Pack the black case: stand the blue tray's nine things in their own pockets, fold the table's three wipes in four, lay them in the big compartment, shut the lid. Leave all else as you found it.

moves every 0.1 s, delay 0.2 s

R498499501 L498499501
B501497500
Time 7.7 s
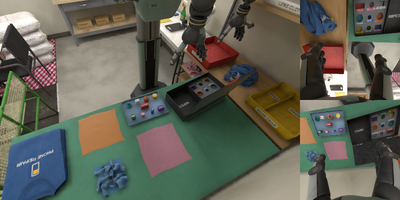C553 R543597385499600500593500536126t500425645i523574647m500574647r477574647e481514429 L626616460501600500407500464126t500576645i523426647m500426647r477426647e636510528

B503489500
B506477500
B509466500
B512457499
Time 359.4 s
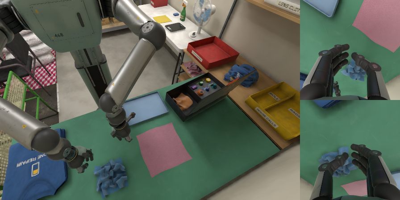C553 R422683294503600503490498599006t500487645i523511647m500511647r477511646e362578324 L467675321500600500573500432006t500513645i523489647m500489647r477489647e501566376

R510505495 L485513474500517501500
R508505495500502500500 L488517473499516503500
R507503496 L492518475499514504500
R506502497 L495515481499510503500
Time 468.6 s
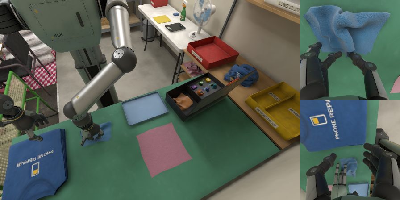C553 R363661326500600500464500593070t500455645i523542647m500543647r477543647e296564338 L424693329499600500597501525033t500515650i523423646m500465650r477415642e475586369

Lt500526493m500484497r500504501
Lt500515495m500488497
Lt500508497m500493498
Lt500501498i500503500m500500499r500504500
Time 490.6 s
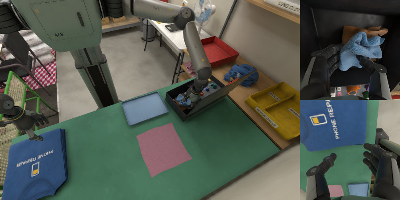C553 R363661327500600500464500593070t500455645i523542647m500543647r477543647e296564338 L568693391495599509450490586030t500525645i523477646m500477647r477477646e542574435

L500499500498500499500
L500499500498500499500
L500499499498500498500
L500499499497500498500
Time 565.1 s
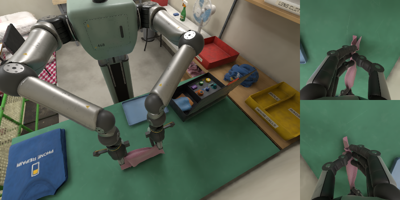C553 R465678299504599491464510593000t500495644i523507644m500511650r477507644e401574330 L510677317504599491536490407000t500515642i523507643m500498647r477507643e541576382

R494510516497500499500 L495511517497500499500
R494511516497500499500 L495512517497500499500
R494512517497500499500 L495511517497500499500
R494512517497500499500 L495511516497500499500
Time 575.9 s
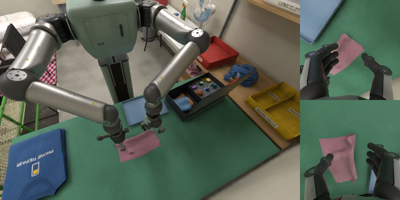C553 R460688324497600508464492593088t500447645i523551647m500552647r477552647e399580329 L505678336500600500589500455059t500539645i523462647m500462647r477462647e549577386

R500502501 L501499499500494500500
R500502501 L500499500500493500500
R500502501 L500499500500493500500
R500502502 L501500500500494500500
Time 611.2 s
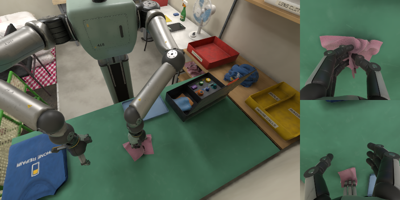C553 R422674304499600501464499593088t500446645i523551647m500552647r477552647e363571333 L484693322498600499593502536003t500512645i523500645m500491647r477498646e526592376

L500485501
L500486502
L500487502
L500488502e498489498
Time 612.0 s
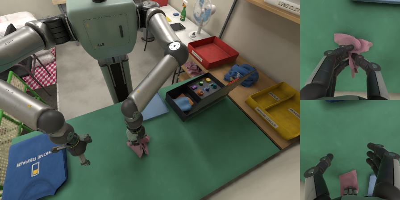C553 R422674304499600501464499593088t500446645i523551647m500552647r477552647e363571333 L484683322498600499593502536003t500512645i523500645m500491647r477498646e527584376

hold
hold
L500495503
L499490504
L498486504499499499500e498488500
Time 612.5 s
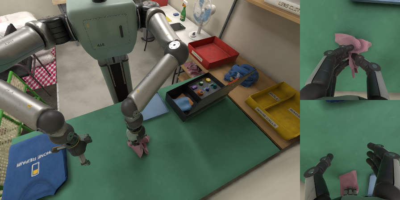C553 R422674304499600501464499593088t500446645i523551647m500552647r477552647e363571333 L484683322498600500593502536003t500512645i523500645m500491647r477498646e527583376

L498484505e498482499
L498482506500500500500
L498482506
L498482505e500485501
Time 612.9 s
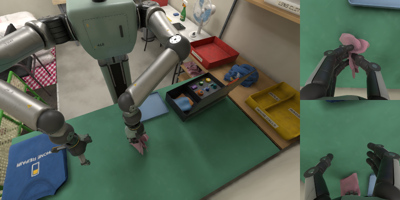C553 R422674304499600501464499593088t500446645i523551647m500552647r477552647e363571333 L483677324499600499593501536003t500512645i523500645m500491647r477498646e528578376

L498482505e498481501
L498484505e497483501
L498486505e499490501
L499489504
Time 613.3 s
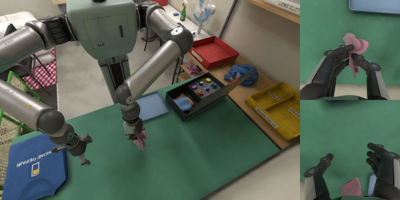C553 R422674304499600501464499593088t500446645i523551647m500552647r477552647e363571333 L482669325499600499593502536003t500512645i523500645m500491647r477498646e529571377

L500492503
hold
L500498502
hold
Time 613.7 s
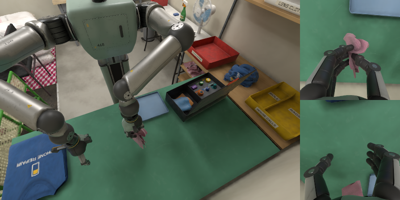C553 R422674304499600501464499593088t500446645i523551647m500552647r477552647e363571333 L481665326499600499593501536003t500512645i523500645m500491647r477498646e529567377

hold
hold
hold
hold
hold
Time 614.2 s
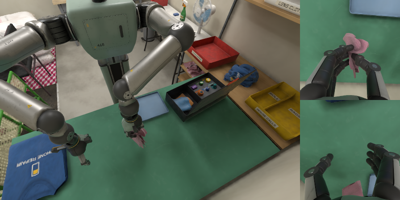C553 R422674304499600501464499593088t500446645i523551647m500552647r477552647e363571333 L481665326499600499593501536003t500512645i523500645m500491647r477498646e529567377

L496495511500497500500
L491490522500493500500e501490502
L486485532500489499500e502483504
L482482540500487499500e502485504
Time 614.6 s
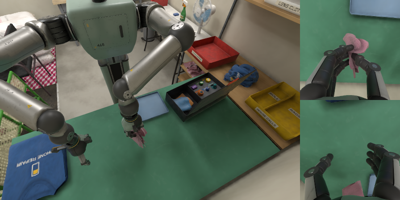C553 R422674304499600501464499593088t500446645i523551647m500552647r477552647e363571333 L480664328499600499593501538003t500512645i523500645m500491647r477498646e529567377

L481482541500487500500e499482504
L481482542501486500500e498481504
L480481542501486500500e494480504
L483482540501486500500e492481504
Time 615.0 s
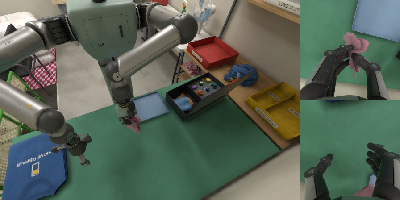C553 R422674304499600501464499593088t500446645i523551647m500552647r477552647e363571333 L471656345500600499583501556003t500512645i523500645m500491647r477498646e530557380

L493484537501485500500e500487505
L506488532501485500500e512494507
L522493525500484500500e525499510
L535496520500482500500e535500515
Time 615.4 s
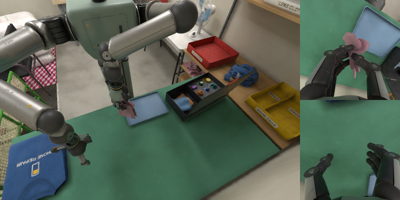C553 R422674304499600501464499593088t500446645i523551647m500552647r477552647e363571333 L465650362501600499568500573003t500512645i523500645m500491647r477498646e531550383

L542497518501482500500e539499520
L543498517501483500500e535490525
L542498517500482500500e534489528
L541497516500482500500e536496529
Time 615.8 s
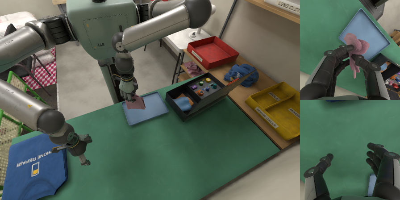C553 R423674304499600501464499593088t500446645i523551647m500552647r477552647e364571333 L478648370500600500550500587003t500512645i523500645m500491647r477498646e543550389

L542497517501482500500
L542497517501482500500
L542498516500483499500
L541498516500483499500
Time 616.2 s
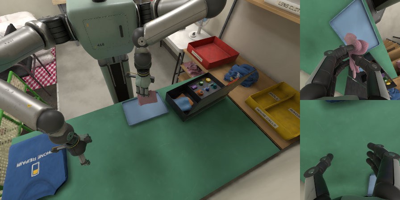C553 R422674304499600501464499593088t500446645i523551647m500552647r477552647e363571333 L498647378500600500521500598003t500512645i523501645m500491647r477498646e562548407

L542498516500482499500e530506541
L543498517500482499500e527505544
L544499517500484499500e521501545
L545500516500486500500e519504547
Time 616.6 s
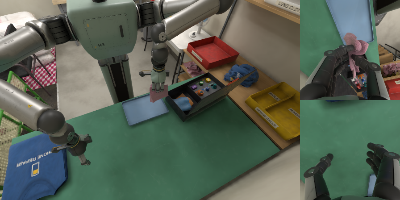C553 R423674304499600501464499593088t500446645i523551647m500552647r477552647e363571333 L514647385500600500497500600003t500512645i523501645m500491647r477498646e572550421

L545501516500487500500e518513547
L546501516500487499500
L547501517501486499500
L545501516501486499500
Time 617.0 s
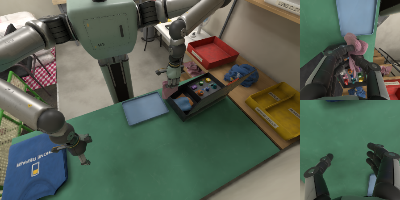C553 R423674304499600501464499593088t500446645i523551647m500552647r477552647e363571333 L534647392500600500475500597003t500512645i523501645m500491647r477498646e581553443

L542504515500487499500e505518535
L538509515501488499500e502511528
L525522513504492501500
L511534510508497503500
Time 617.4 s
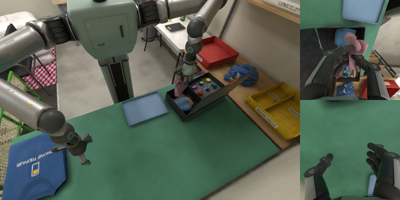C553 R423674304499600501464499593088t500446645i523551647m500552647r477552647e363571333 L553648399499600500455500589003t500512645i523501645m500491647r477498646e585564463

L502538509510500504500
L498535509509500504500
L496528509507500504500
L496518508505500503500
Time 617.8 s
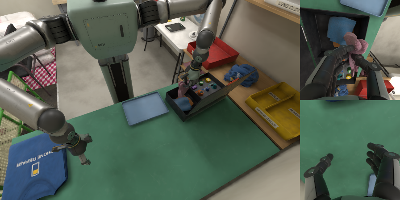C553 R423674304499600501464499593088t500446645i523551647m500552647r477552647e364571333 L560664405493599512450486585003t500512645i523501645m500491647r477498646e586567460

L498508504e501505494
hold
L499499501
hold
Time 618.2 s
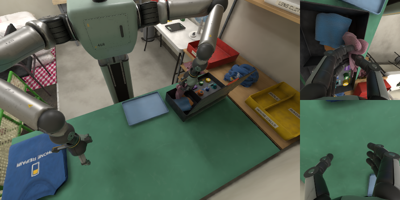C553 R423674304499600501464499593088t500446645i523551647m500552647r477552647e363571333 L559671407490598518450479584003t500512645i523501645m500491647r477498646e586569457

hold
hold
L498499501
L498499500
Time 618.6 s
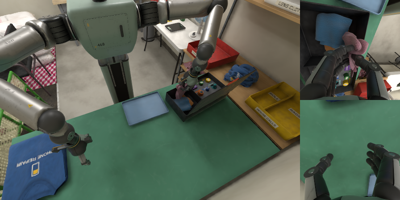C553 R423674304499600501464499593088t500446645i523551647m500552647r477552647e364571333 L559671407490598518450479584003t500512645i523501645m500491647r477498646e586569457

L498499500
hold
hold
hold
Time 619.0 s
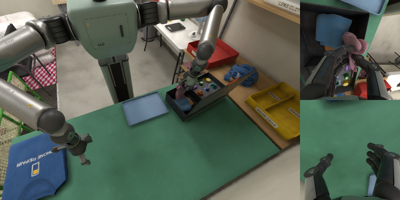C553 R423674304499600501464499593088t500446645i523551647m500552647r477552647e364571333 L559671407490598518450479584003t500512645i523501645m500491647r477498646e586569457

hold
hold
hold
hold
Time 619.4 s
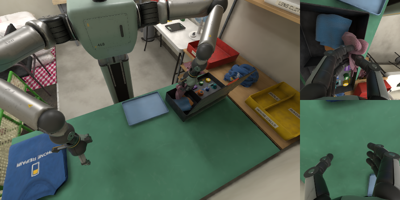C553 R423674304499600501464499593088t500446645i523551647m500552647r477552647e364571333 L559671407490598518450479584003t500512645i523501645m500491647r477498646e586569457

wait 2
L501502499
L502505496500500501500
L503509494501500501500
L504511493
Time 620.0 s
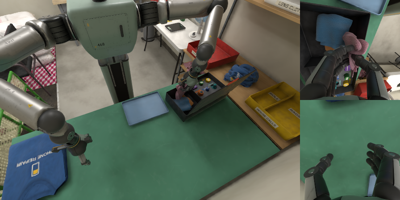C553 R423674304499600501464499593088t500446645i523551647m500552647r477552647e364571333 L559671407490598518450479584003t500512645i523501645m500491647r477498646e586569456

L504511493
L504511493e499509489
L503512493500500500500
L503512493
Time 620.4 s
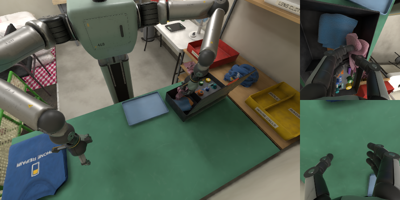C553 R423674304499600501464499593088t500446645i523551647m500552647r477552647e364571333 L561677403489597519450478584003t500512645i523501645m500491647r477498646e586571451

L504511492
L504511493
L504511492e500510491
L504511492
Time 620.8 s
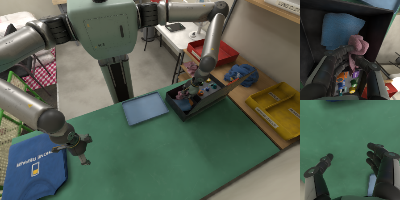C553 R423674304499600501464499593088t500446645i523551647m500552647r477552647e363571333 L563682400488597520450477584003t500512645i523501645m500491647r477498646e586573447

L504511493
L504510492
L503510493499500500500
L503509494498500499500
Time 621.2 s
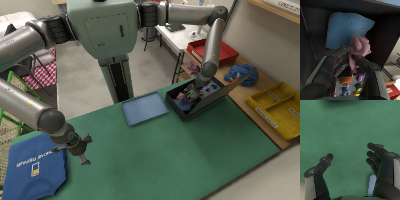C553 R423674304499600501464499593088t500446645i523551647m500552647r477552647e363571333 L566687396488597520450477584003t500512645i523501645m500491647r477499646e585576443

L502506495e500508496
L501503497e500510498
Le500505498
hold
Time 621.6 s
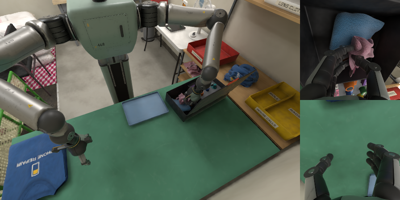C553 R423674304499600501464499593088t500446645i523551647m500552647r477552647e363571333 L567691393489598518450479584003t500512645i523501645m500491647r477499646e585579440

hold
hold
L499500500499500500500
L500500500498500499500
L500499499497500499500
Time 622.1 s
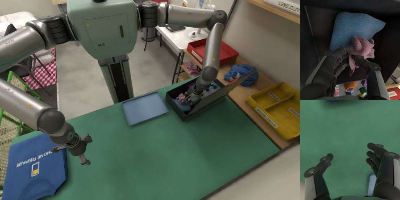C553 R423674304499600501464499593088t500446645i523551647m500552647r477552647e363571333 L567691393489598518450479584003t500512645i523501645m500491647r477499646e585580440

L500499499497500499500
L500499499497500498500
L500499499497500498500
L500499499497500498500
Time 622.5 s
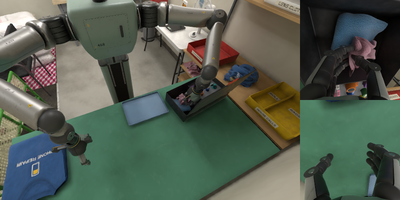C553 R423674304499600501464499593088t500446645i523551647m500552647r477552647e363571333 L568691392492599513450484585003t500512645i523501645m500491647r477498646e585580443

L500500499497500498500
L499500499497500498500
L500499499497500498500
L500499499496500498500e501506507
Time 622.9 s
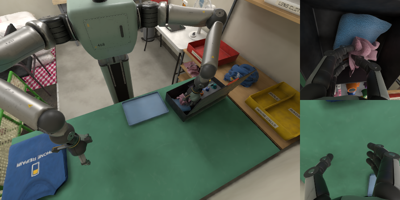C553 R423674304499600501464499593088t500446645i523551647m500552647r477552647e363571333 L568692391494599510450489586003t500512645i523501645m500491647r477498646e586580444

L500500499496500498500
L500500499497500499500
L500499498497500499500
L499499499497500498500
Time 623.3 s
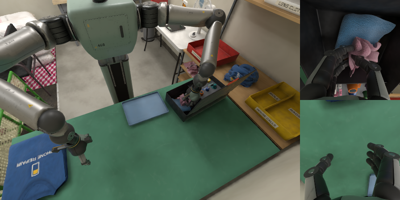C553 R423674304499600501464499593088t500446645i523551647m500552647r477552647e363571333 L568692390497600505449494586003t500512645i523501645m500491647r477498646e586582447

L499499499497500498500
hold
L500499500499500499500
hold
